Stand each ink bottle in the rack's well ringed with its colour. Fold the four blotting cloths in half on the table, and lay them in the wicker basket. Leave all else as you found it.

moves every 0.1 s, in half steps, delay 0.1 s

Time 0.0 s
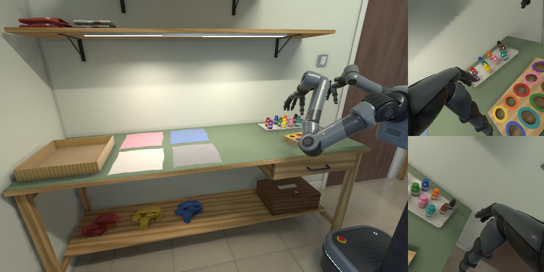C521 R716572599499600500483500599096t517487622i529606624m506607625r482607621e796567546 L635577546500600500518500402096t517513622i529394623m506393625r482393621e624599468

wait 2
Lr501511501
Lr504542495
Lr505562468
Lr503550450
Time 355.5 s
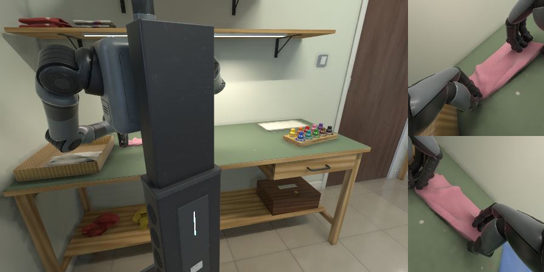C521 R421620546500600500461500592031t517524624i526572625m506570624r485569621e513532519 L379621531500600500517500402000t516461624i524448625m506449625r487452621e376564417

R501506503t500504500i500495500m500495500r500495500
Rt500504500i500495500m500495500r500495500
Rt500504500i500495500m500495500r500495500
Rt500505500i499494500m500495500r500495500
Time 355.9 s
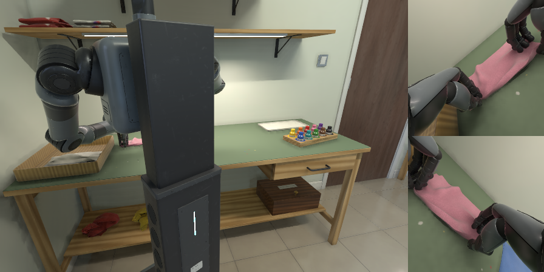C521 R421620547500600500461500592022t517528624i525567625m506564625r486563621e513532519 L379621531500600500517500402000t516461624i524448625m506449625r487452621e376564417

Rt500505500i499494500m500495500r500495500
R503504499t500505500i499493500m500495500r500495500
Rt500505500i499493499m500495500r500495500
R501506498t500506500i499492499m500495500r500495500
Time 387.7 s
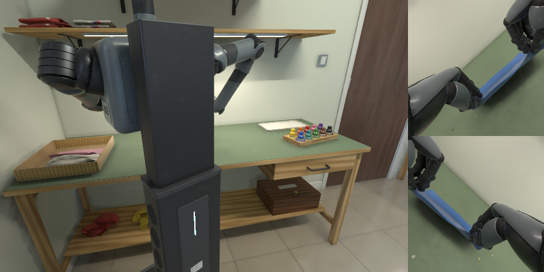C521 R494600552500600500469500595000t517539624i524551624m506550625r487547621e555487493 L450602541500600500507500400000t515460624i524447626m506448625r487452621e389535452

R473424486 L472422488500502500500
R462428486 L463426489
R448436484 L449438487
R437448484 L437448489
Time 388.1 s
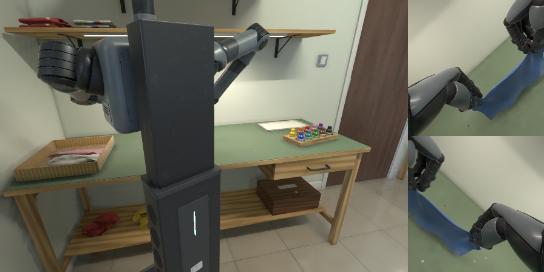C521 R487584549500600500469500595000t517539624i524551624m506550625r487547621e556481488 L444586539500600501507501400000t515460624i524447626m506448625r487452621e378529449

R427462487 L427460489
R420472488 L422470489500498500500e443478471
R416480488500498500500 L418482489
R416484488 L417484491499498502500
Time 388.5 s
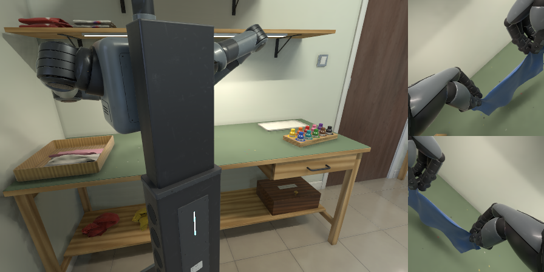C521 R469576545500600500468500595000t517539624i524551624m506550625r487547621e553486495 L425577536500600501508501400000t515460624i524447626m506448625r487452621e365525443

R416486488500498500500 L416486488
R417486491 L418486489498498499500
R418486489503498499500 L418488489
R416486488 L418486489500498500500e460480461
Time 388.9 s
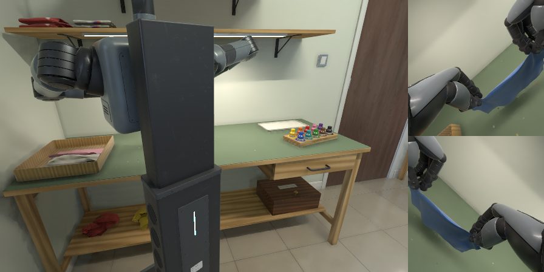C521 R453573543500600499467501594000t517539624i524551625m506550625r487547621e545496507 L410575533500600500509500400000t515460624i524447626m506448625r487452621e356523434

R416486488500498500500 L418486489500498500500
R416486488500498500500e432532547 L415486490500498500500
R416486488502496501500 L416488488500498500500
R416488488 L418488489
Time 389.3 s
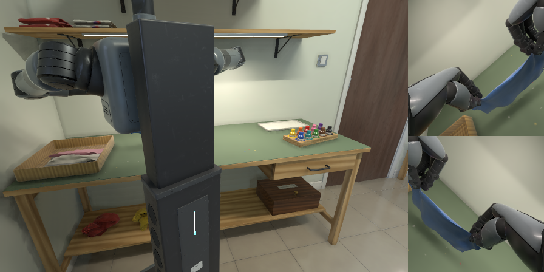C521 R435570540501600500466500594000t517539624i524551624m506550625r487547621e531504517 L391572531500600500510500401000t515460624i524447626m506448625r487452621e348519425

R416490488 L417488491500498500500
R415492490500498500500 L417490491500496500500e479480467
R415494490 L415494490
R417496491 L416496493
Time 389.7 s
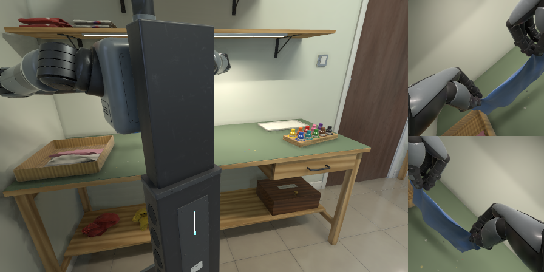C521 R417568538501600500464500593000t517539624i524551624m506550625r487547621e514510523 L373570528500600500512500401000t515460624i524447626m506448625r487452621e343516418

R417498491502498501500e417516512 L414498492500498500500
R414498492e421510508 L416498493
R414498492499498502500e419510502 L416498493500496500500
R416500493499498502500e423508498 L416500493
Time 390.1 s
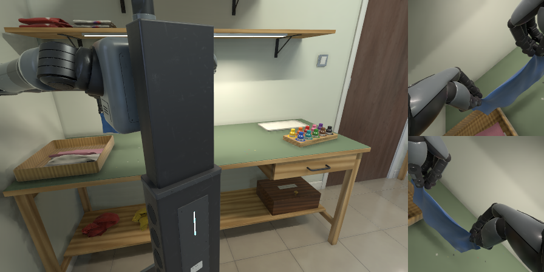C521 R398568536501600500463500593000t517539624i524551624m506550625r487547621e496513525 L355569527500600500513500401000t515460624i524447626m506448625r487452621e341514413

R416502493 L416500493
R416502493 L416500493
R414500492 L415500495
R416500493 L415502495
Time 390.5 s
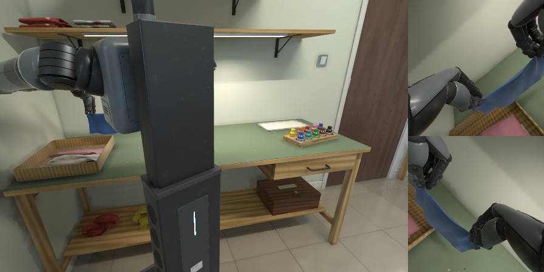C521 R380568534500600499463501593000t517539624i524551625m506550625r487547621e478515522 L336570525500600500514500401000t515460624i524447626m506448625r487452621e340513411

R416502493 L416502493
R416504493e419498466 L416504493e502498510
R418506494 L417508495e506500516
R421510497 L421512497502500501500e508504521
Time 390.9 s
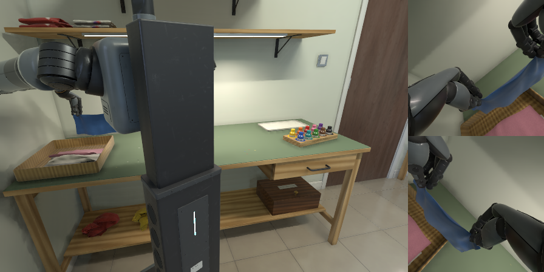C521 R362569532501600499463501593000t517539624i524551625m506550625r487547621e460515514 L318571523500600500514500401000t515460624i524447626m506448625r487452621e341513413

R427518497 L429516498
R436522497 L437520499
R449526498 L448526500
R461530501 L459530500
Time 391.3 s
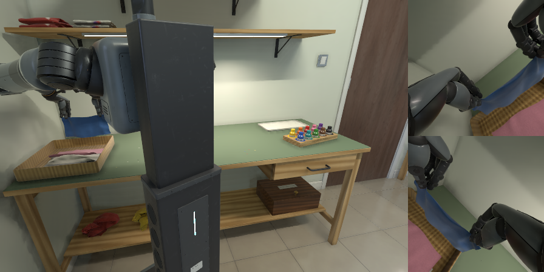C521 R347573531501600499463501593000t517539624i524551624m506550625r487547621e446517503 L303575522500600500514500401000t515460624i524447626m506448625r487452621e344516419

R475532502504500502500 L474532500
R487534501 L487532499
R495530502 L496528500
R500524500 L498522499
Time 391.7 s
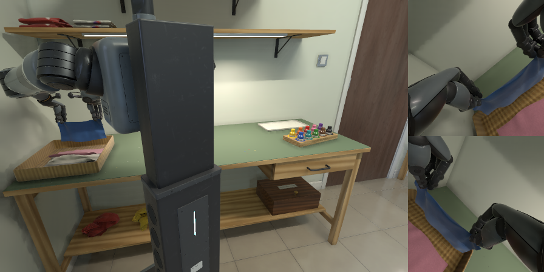C521 R341580531501600500463500593000t517539624i524551624m506550625r487547621e441521496 L298582522500600500514500401000t515459624i524447626m506448625r487452621e347519424

R502516501 L500516500
R502510501 L500510500
hold
hold
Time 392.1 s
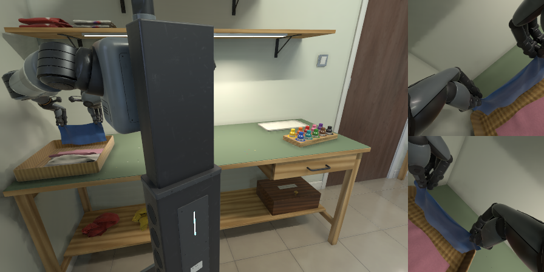C521 R342583531500600500463500593000t517539624i524551624m506550625r487547621e441522495 L298585522500600500514500401000t515459624i524447626m506448625r487452621e348520425

hold
R500500500
L500500500
R500502500 L500502500502500501500
R499506502502498501500 L501506503
R501512503504498502500 L501512503504500500500
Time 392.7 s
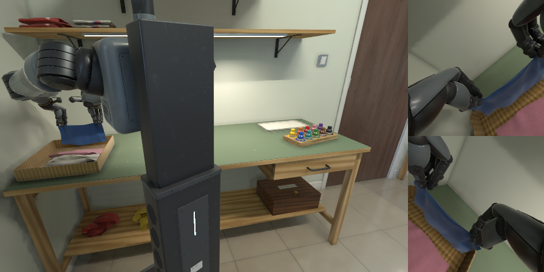C521 R341584532500600501462499593000t517539624i524551624m506550625r487547621e441522495 L298586522500600501514501401000t515459624i524447626m506448625r487452621e348521425

R501518503506500502500 L501518503508500501500
R502526496510500502500 L502526496510500502500
R503532488512500503500 L500532489512498503500
R503532477514500504500 L500532478514498504500
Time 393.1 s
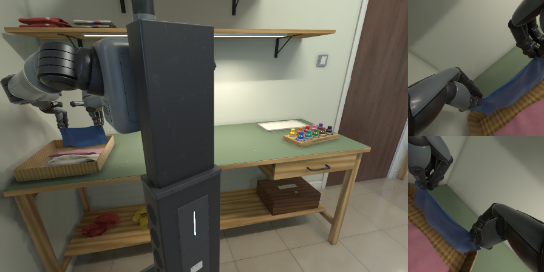C521 R342589531498600507462493592000t517539624i524551624m506550625r487547621e442525495 L298591522498600507514508401000t515459624i524447625m506448625r487452621e347524421

R506530470514500504500e506512500 L504532469514500502500e476514440
R508528460512500503500 L506526459514500502500
R509520458512500503500 L508520456512500503500
R508518456512500503500 L508518456510500502500
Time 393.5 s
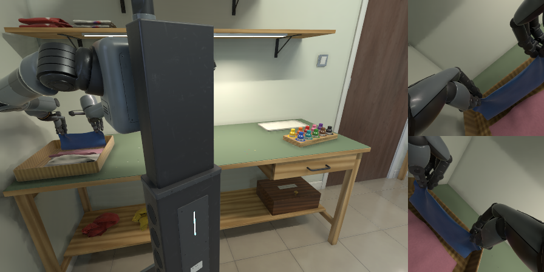C521 R343595524496598517462483591000t517539624i524551624m506550625r487547621e443528495 L299597514496598517514518403000t515459624i524448625m506448625r487452621e342527407

R508516456510500502500 L508516456511500500500
R507518457508500501500 L508518456511500500500
R506520459508500501500 L509520458508500501500
R507524457508500501500 L508524460508500501500
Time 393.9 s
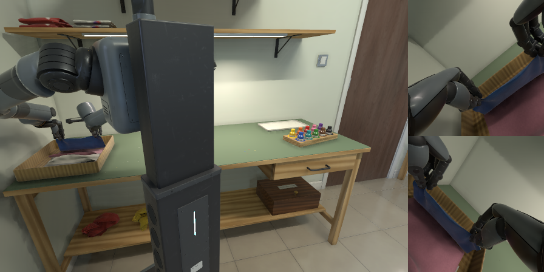C521 R344599515494597524463476590000t517539624i524551624m506550625r487547621e443532493 L301601505495597524514525404000t515459624i524448625m506448625r487452621e340528394

R507528462508500501500 L507528462508500501500
R507530464508500501500e495514481 L506530466508500501500
R508530466506500500500e493512482 L505530467506500500500
R505528472506500502500 L504530469506500500500
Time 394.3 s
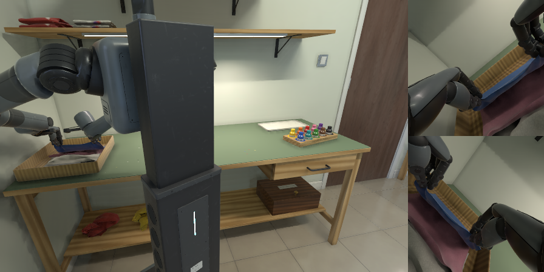C521 R346605507494595530463470588000t517539624i524551624m506550625r487547621e442535489 L302607498494595530514530406000t515459624i524448625m506448625r487452621e341531387

R505526474506500502500 L505528474506500500500
R504522480 L504522480504500502500
R503518484502500501500 L504518486502500501500
R503512493 L502512490502500501500
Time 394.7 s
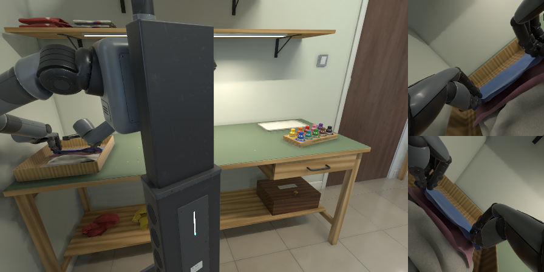C521 R347610503492594532463467587000t517539624i524551624m506550625r487547621e442538485 L303612493493594533513534407000t515459624i524448625m506448625r487452621e341532384

R500508494502500501500 L502508494
hold
hold
hold
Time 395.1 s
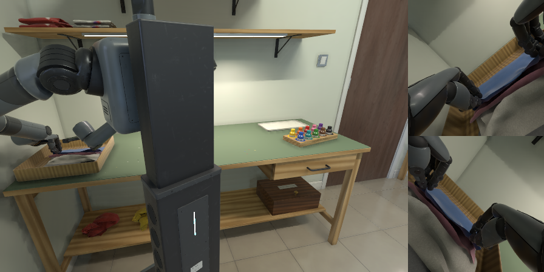C521 R347611502492594533463467587000t517539624i524551624m506550625r487547621e442539484 L303613493493594533513534407000t515459624i524448625m506448625r487452621e341533383

hold
L500500500
Rt503528487i499485493m500493495r500502500 Lt506472486i499517492m500507496r500498501
R502498501t501511495i500499498m500504498r499511501 L500498500t504489494i500503497m500497498r499491501
Rt500492499i501515501m500513500r499516501 Lt502510499i501488500m500487500r498479502
Rt500484500i502519501m500516500r498517500 Lt502517500i502483500m500486500r499485500
Rt500481501i502517500m500516501r499510499 Lt502520502i502483500m500486501r499492499
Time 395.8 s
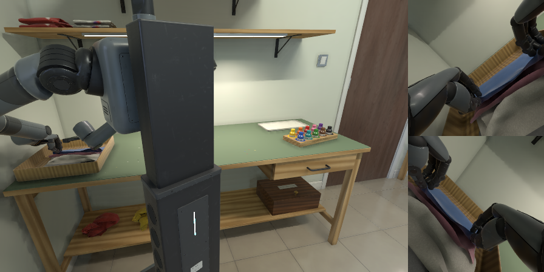C521 R347611502492594533463466587013t517533623i525564625m506562624r486562622e442539485 L303613493493594533513534407013t517466623i525438625m506437624r486435622e341532383

Rt500489501i501507499m500509500r499508499 Lt500511501i501491500m500493501r499494499
Rt500497500m500503500 Lt500503500i500498500m500497500
Ri500499500
R501498498t500501500 L500498500
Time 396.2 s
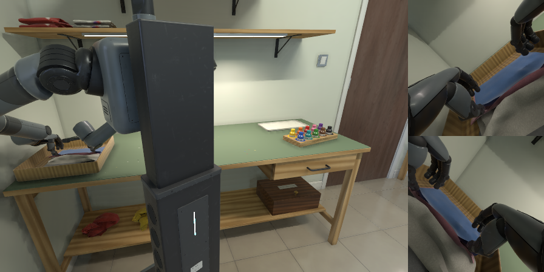C521 R347611502492594533463466587031t517523623i526570624m506570624r485570621e442539485 L303613493493594533513534407030t517477623i526430625m506430624r485430621e341532383

R500494500 L500494500
R500492500 L500490500
R500490500 L501490498
R500486500499500497500 L503488499
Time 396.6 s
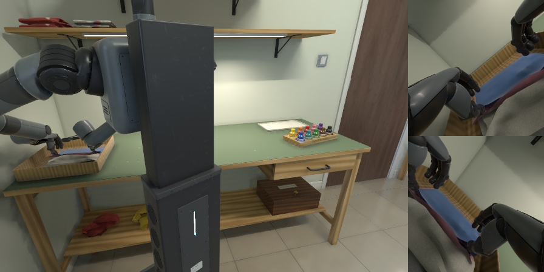C521 R347610502492594533464466587030t517524623i526570624m506570624r485570621e442538485 L303611493493594533513534407030t517476623i526430625m506430624r485429621e341532383

R500482500497498497500 L502484501496500498500
R502476501493498497500 L502474501492502499500
R503462503488500497500 L503460503487502499500
R507450505484500496500e510468539 L507446505484500497500
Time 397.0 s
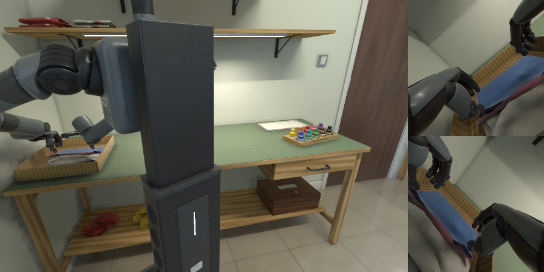C521 R347604502494596528462472588030t517524623i526570624m506570624r485570621e443535490 L303606493494596528513529405030t517476623i526430625m506430624r485429621e340529382

R511440505480500496500e515464546 L511440505480500496500
R513440505478500495500e519468543 L514440504478500495500
R513444505480500496500e517470537 L516444504480500496500
R511456505484500496500e514478528 L514456504484500496500
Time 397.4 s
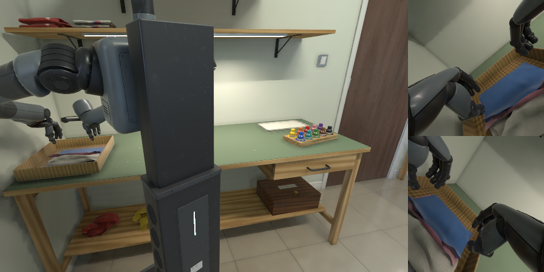C521 R350592503497599514461486591030t517524623i526570624m506570624r485570621e447528499 L306593493497599514514514402030t517476623i526430625m506430624r485429621e338522382

R507470503491500496500 L507470503490500498500
R504484502494500498500 L504482502494502498500
hold
hold
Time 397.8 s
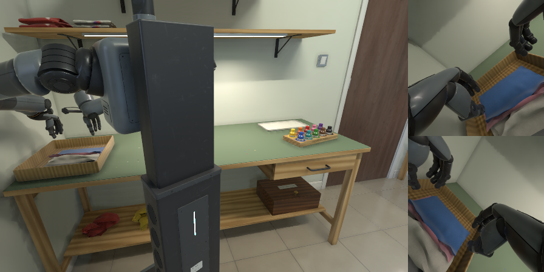C521 R351587503499600509461492592030t517524623i526570624m506570624r485570621e448526502 L307589493499600509514509401030t517476623i526430625m506430624r485429621e338520383

hold
hold
R504496502t500496500i500504500m500503500r500503500 L504498502t500503500i500497500m500498500r500498500
R509492504t500491500i501509500m500509500r499509500 L508494501499498502500t500508500i501492500m500492500r499492500
R519486506498498499500t500486500i501514500m500514500r499514500 L514488502t500513500i501487500m500487500r499488500
